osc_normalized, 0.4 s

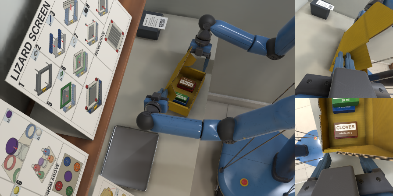R 485 -132 951, 6 47 -88, 100 -5 4, 76. L 584 86 1031, -10 -87 -48, -98 1 18, 9. Base. Camera 395 861 2506, 15 -44 -89, -96 -27 -3

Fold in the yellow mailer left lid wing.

[0.000, 0.000, 0.000, 0.000, 0.000, 0.000, -0.62, 0.000, 0.000, 0.000, 0.000, 0.000, 0.000, 0.41, 0.001, -0.002, -0.002]
